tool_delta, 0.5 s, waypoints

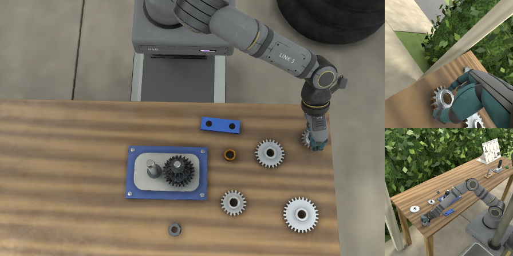R 313 1008 269, 0 100 -1, 16 -1 -99, 27, tips 13 12 105, 12 66 105, 5 38 53. Base. Camera 1035, 0 96 28, 100 0 0

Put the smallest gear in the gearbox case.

R429503430500500504485t499516497i502486498m500500499 B500500500
